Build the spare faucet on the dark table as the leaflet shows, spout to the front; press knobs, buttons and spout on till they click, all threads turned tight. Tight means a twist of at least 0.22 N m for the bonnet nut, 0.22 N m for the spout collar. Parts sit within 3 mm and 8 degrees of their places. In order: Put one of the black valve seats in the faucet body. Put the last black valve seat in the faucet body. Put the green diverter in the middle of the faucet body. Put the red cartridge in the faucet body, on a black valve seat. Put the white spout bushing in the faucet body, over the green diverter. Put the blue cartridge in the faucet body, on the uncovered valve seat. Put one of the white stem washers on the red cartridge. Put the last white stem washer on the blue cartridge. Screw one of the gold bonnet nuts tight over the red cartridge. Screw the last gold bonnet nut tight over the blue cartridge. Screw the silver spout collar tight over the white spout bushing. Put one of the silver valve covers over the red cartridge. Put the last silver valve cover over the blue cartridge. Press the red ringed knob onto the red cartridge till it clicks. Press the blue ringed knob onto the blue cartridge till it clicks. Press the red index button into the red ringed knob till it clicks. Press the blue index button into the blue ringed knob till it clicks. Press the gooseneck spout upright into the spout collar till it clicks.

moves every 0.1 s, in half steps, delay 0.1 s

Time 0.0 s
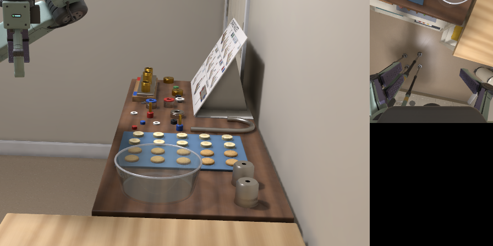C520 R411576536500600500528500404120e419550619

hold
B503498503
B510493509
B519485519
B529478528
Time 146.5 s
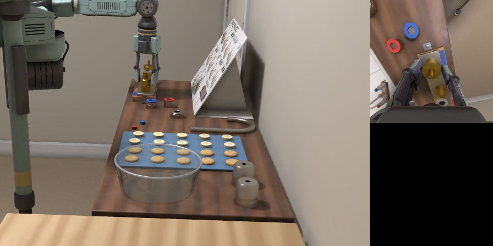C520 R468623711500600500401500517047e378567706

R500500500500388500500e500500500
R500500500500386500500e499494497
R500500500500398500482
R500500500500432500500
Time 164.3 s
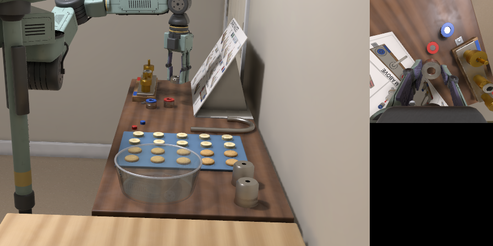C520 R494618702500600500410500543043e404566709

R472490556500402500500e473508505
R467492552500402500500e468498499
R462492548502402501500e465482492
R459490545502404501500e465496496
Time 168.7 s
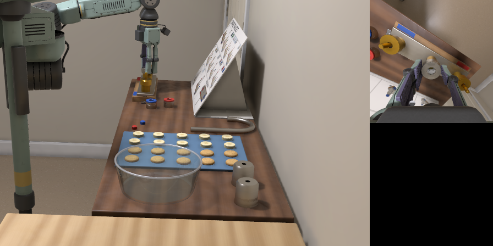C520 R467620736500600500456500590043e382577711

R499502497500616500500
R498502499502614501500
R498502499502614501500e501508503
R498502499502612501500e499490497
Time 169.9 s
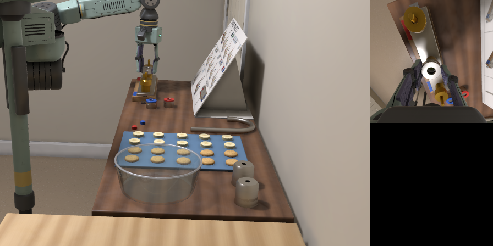C520 R467620736500600500592500462043e383577711

R500500500500568500500
R500500500500528500500
hold
hold
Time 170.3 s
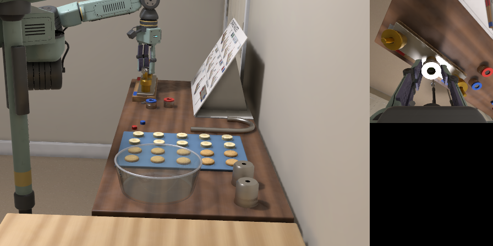C520 R467620736500600500562500421043e383579711

R500502500500498500510
R500502500500496500507
R500500500500492500500
R500500500500482500500
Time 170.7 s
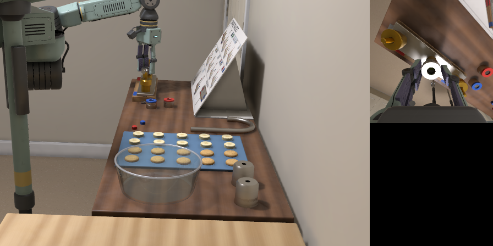C520 R467620736500600500563500422049e383580711

R500500500500446500500
R500500500500412500500
R500498500500392500500
R500500500500390500500
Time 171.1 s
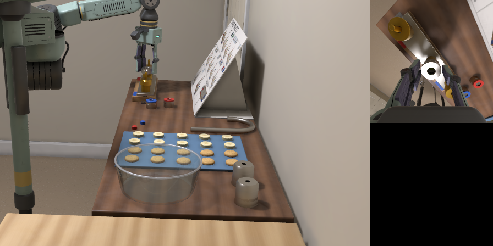C520 R467620736500600500586500449050e383578711

R500500500500388500500
R500500500501390498500
R500500500501388498500
R499500502500390500500
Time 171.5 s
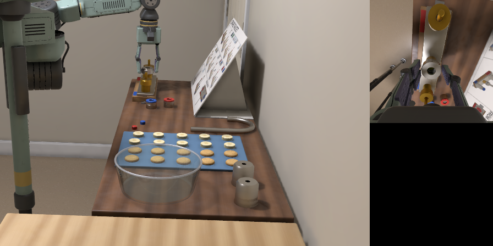C520 R467620736500600500597500525050e382574710

R500500500500390500500
R500500500500390500500
R500498500500386500500
R500500500500388500500
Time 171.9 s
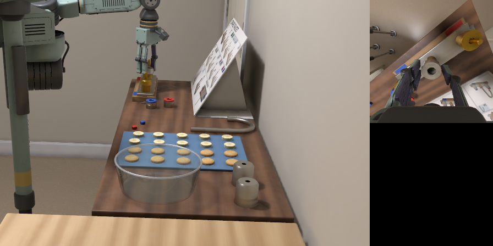C520 R467620736500600500551500586050e382569708

R500500500501390498500e498496499
R500500500501388498500
R500500500498390499500e499504502
R500500500500388500500e501506503
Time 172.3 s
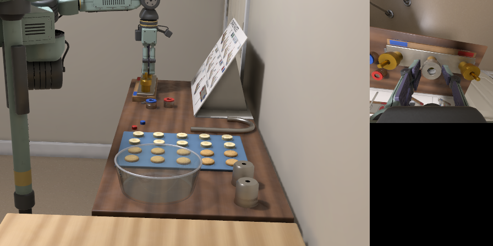C520 R467620736500600500474500597050e382566707

R500500500500388500500
R500500500500388500500e501498498
R500500500500388500500e500502500
R500500500500390500500
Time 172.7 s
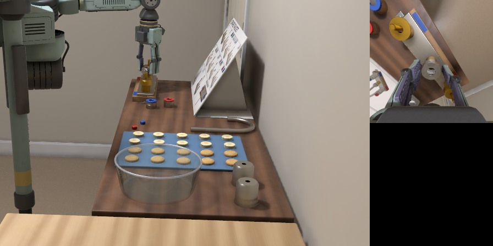C520 R467620736500600500413500549050e382566707

R500500500500390500500e499504502
R500500500501388498500
R500502500501388498500e498500499
R500500500500390500500e499506502
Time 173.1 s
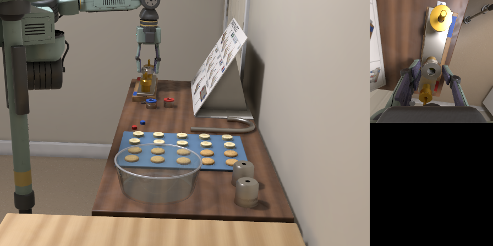C520 R467620736500600500404500472050e382566707

R501498498498388499500
R500500500498398499482
R500500500500434500500
R500500500
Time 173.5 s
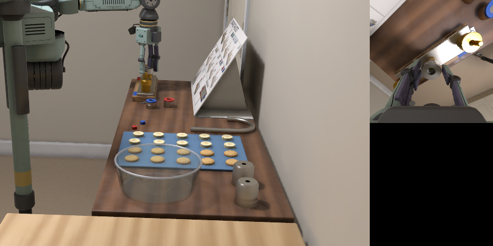C520 R467620736500600500450500413048e382565706

R500500500500498500500
R500500500500506500500
R500502500500520500500
R500504500500538500500e499520508
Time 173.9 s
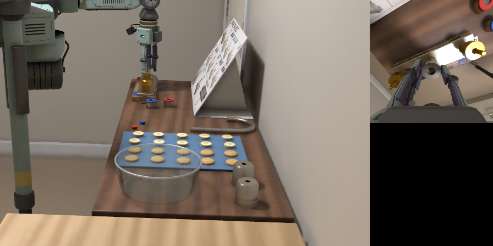C520 R467620736500600500460500409043e382564706

R500504500500566500500
R500504500500592500500
R500504500500608500500
R500504500500612500500
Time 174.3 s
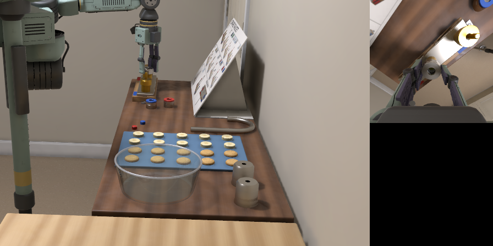C520 R467620736500600500426500433043e382568708

R500504500500610500500
R500504500502612501500
R500502500502612501500
R500502500500610500500
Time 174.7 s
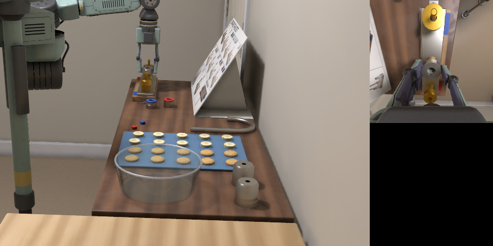C520 R467620736500600500400500505043e382573709

R500502500500610500500
R500502500500610500500
R500502500500610500500e502500501
R500502500502610501500
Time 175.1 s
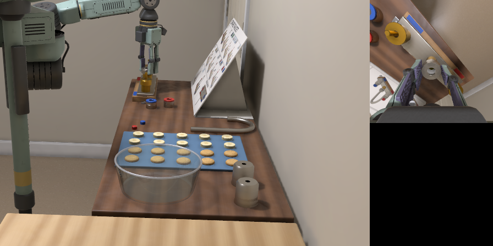C520 R467620736500600500433500574043e382577710

R500502500502610501500
R500502500502610501500
R500502500502610501500e501490498
R500502500502608501500
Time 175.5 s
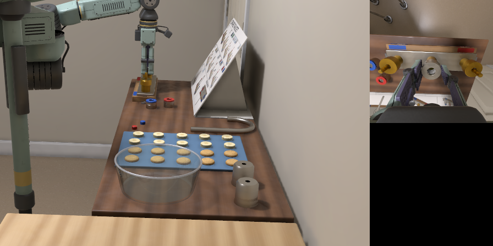C520 R467620736501600500504500600043e382578711

R500502500502608501500e500500500
R500502500502608501500
R501502498502610501500e499492497
R501502498502608501500e498484495
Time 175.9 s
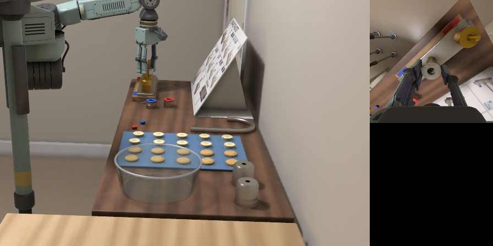C520 R467620736500600499573500568043e382578711

R501502498502612501500
R500502500500610500500
R500500500500610500500e498498499
R500500500500608500500e497490497
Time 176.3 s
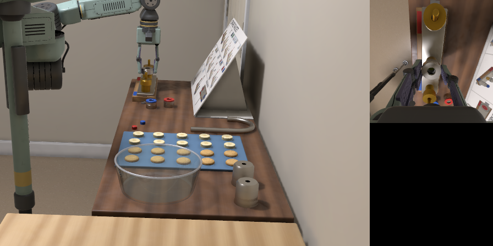C520 R467620736500600500600500497043e383577711

R501500498500608500500
R501500498500602500500
R500500500500566500500
R500500500500528500500
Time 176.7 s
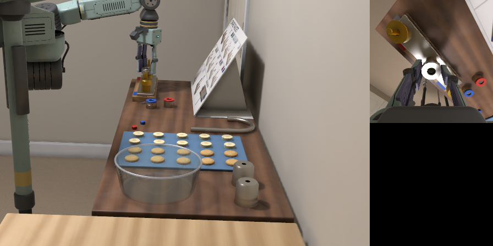C520 R467620736500600500571500430043e383577711

hold
hold
R500500500500500500510
R500500500500498500507
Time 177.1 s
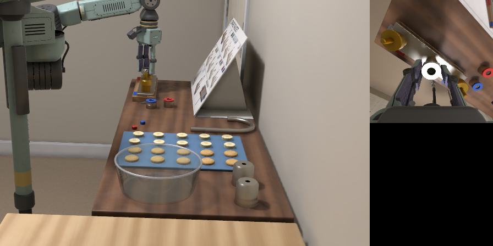C520 R467620736500600500562500421043e383578711

R500500500500492500500
R500500500500480500500
R500500500500446500500
R500500500500412500500
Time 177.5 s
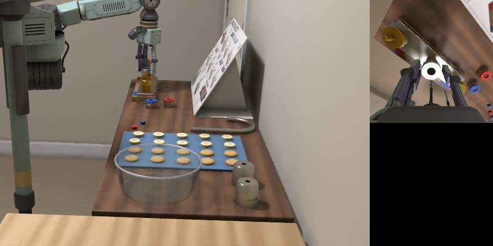C520 R467620736500600500570500428050e383578711

R500500500500392500500
R500500500501390498500
R500500500501388498500
R498500499500390500500
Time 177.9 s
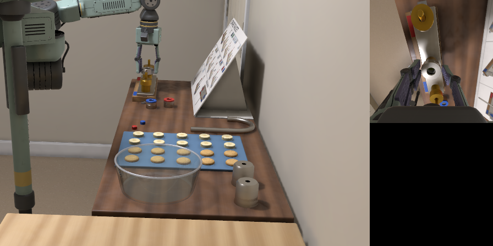C520 R467621736500600500600500495050e382574710

R500500500500390500500
R500500500500390500500
R500498500501388498500
R500500500500388500500
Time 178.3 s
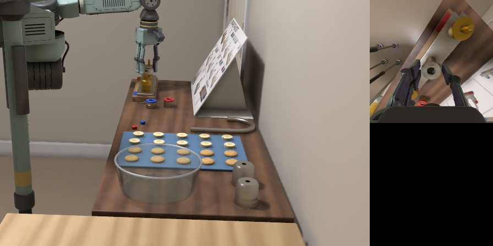C520 R467620736500600500574500568050e382570708

R500500500498388499500e499488496
R500500500500388500500e499494497
R500500500501390498500
R500500500501388498500e497504501
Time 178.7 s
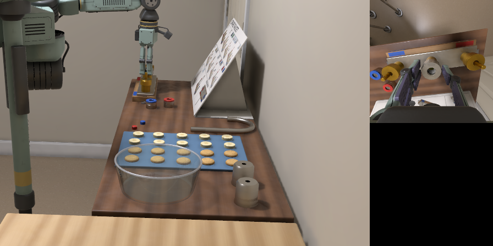C520 R467620736500600500504500600050e382566707

R500500500500388500500
R500500500500388500500e502502501
R500498500500390500500e499506502
R500500500500386500500
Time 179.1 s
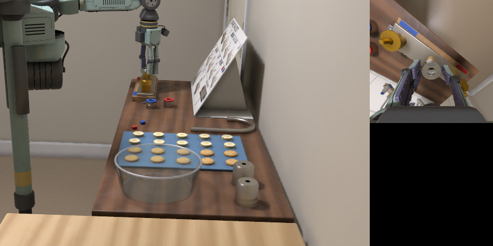C520 R467620736500600500431500573050e382566707

R500502500500388500500e499504502
R500500500500388500500e499506502
R500500500501390498500
R500500500500388500500e501496498
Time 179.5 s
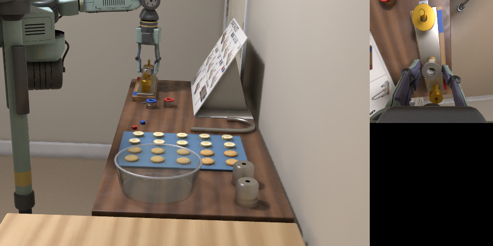C520 R467620736500600500400500502050e382567707

R501500498500388500500e499504502
R500500500498390499500
R500500500500388500500e499504502
R500498500500396500482
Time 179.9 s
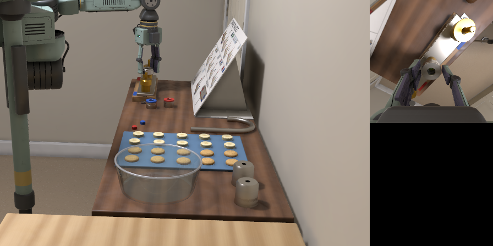C520 R467620736500600500428500431050e382566707

R500500500500432500500e499506502
R499500502
R500500500500498500500
R500502500500506500500
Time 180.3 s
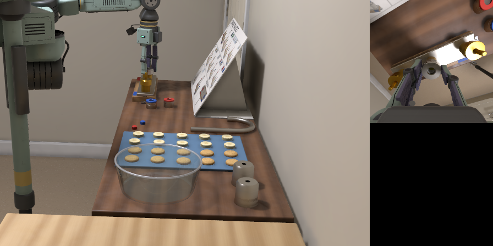C520 R467620736500600500461500408043e382567707

R500502500500518500500
R500504500500536500500
R500504500500568500500
R500504500500594500500
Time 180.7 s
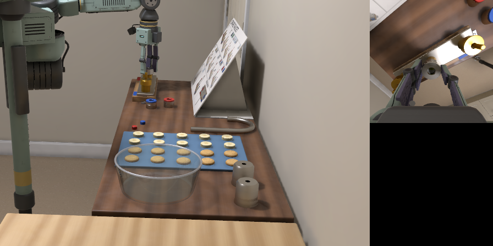C520 R467620736500600500445500416043e382567708

R500504500500608500500
R500504500500610500500
R500504500500610500500
R500504500500610500500
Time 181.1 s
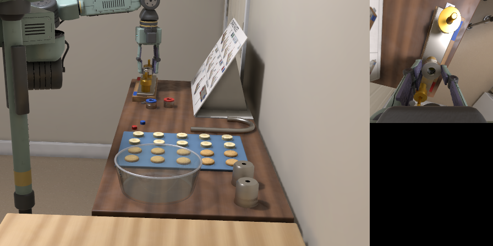C520 R467620736500600500403500476043e382572709

R500504500500610500500
R500504500500610500500
R500504500500614500500
R500504500500610500500e500500500
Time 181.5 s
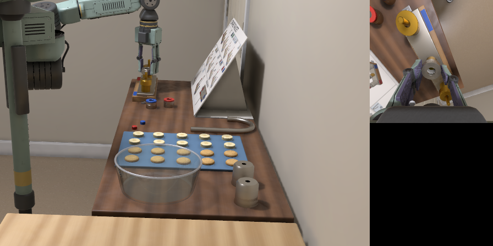C520 R467620736500600500414500551043e382576710

R500504500502612501500
R500504500502610501500
R500502500502612501500e501508503
R500502500502610501500e499490497
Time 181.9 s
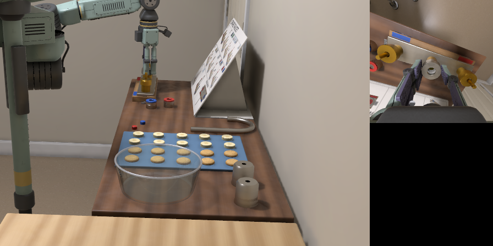C520 R467620736500600500475500597043e382577711

R500502500502612501500
R500502500502610501500
R500502500502610501500e500502500
R500502500502608501500e498484495
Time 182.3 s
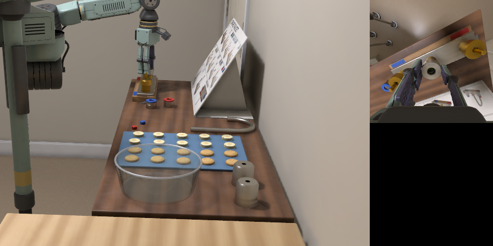C520 R467621736500600500551500586043e382578711

R500502500502608501500
R500502500502610501500
R500502500500608500500e499508502
R500502500500612500500e497490497
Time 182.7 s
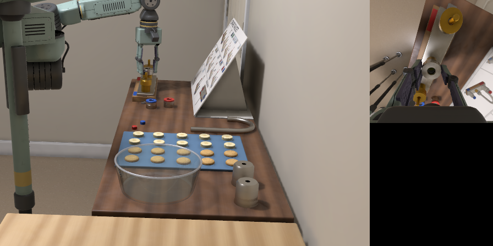C520 R467621736500600500596500526043e382577711

R500502500500610500500
R500502500500608500500
R500502500500612500500
R500502500500602500500
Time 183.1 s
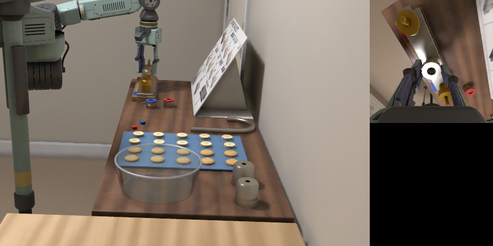C520 R467621736500600500587500451043e382577711

R500502500500566500500
hold
R500502500500504500500
hold
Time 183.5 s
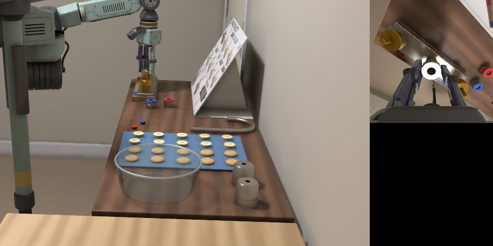C520 R467621736500600500562500421043e383580711

R500500500500500500510
R500500500500498500507
R500500500500496500500
R500500500500492500500
R500500500500480500500
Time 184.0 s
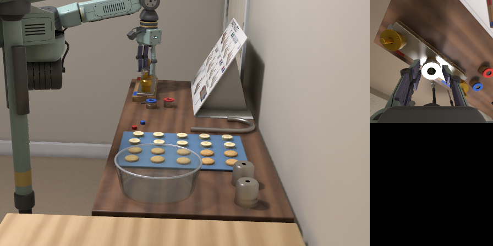C520 R467621736500600500562500422050e383580711

R500500500500446500500
R500500500500412500500
R500500500500394500500
R500500500500390500500
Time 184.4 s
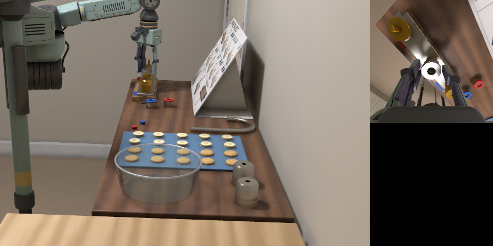C520 R467621736500600500586500448050e383578711

R500500500501388498500
R500500500501388498500e494472492
R500500500500388500500
R500500500500390500500
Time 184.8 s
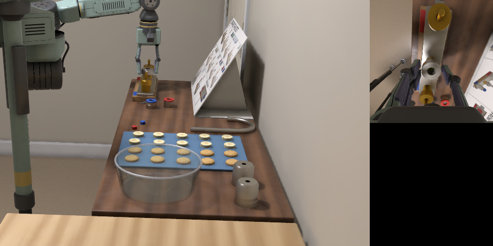C520 R467621736500600500599500515050e382574710

R500500500500390500500
R500500500500390500500
R500500500500386500500
R500500500501388498500e498488495
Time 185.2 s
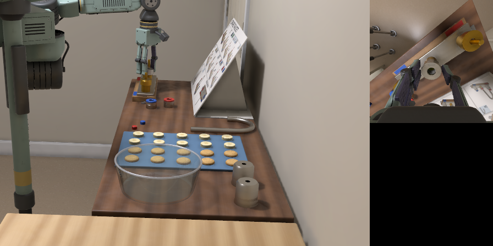C520 R467621736500600500551500586050e382568708

R500500500501386498500e496500499
R500498500501388498500
R500498500500388500500e501506503
R500500500500390500500
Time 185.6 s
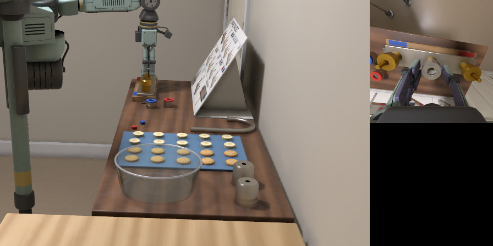C520 R467621736500600500474500596050e382566707

R500502500498388499500
R500500500500390500500e500502500
R500498500500390500500
R500502500500390500500e500500500
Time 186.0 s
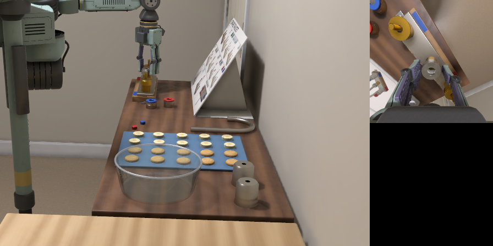C520 R467621736500600500413500549050e382566707

R500500500500388500500e499504502
R501500498500390500500
R500500500500390500500e499496497
R500498500500386500500e497506501
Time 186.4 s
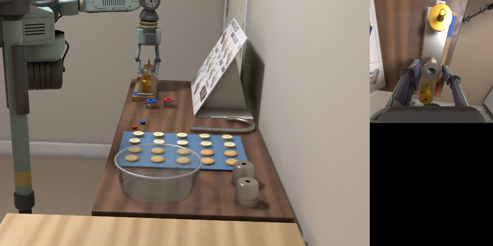C520 R467621736500600500404500474050e382566707

R500500500501388498500
R500500500501396498482
R500500500500434500500
hold
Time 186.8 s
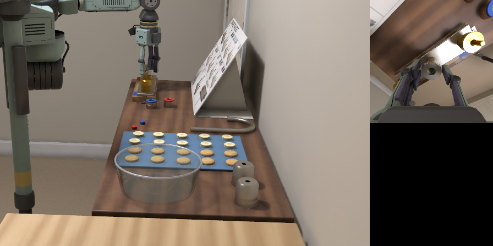C520 R467621736500600501450501414049e382565706

hold
R500502500500506500500
R500502500500518500500
R500504500500536500500
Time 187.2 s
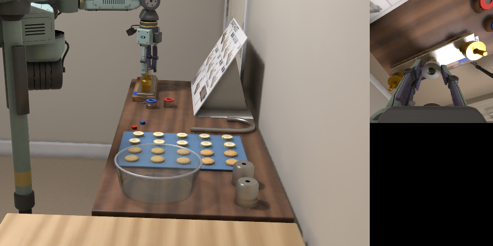C520 R467621736500600500459500409043e382564706

R500504500500568500500e499526510
R500504500500594500500
R500504500500608500500
R500504500500610500500
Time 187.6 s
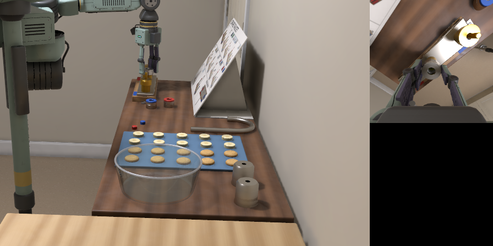C520 R467621736500600500425500434043e382568708

R500504500500610500500
R500504500499610502500
R500504500499610502500
R500504500500612500500
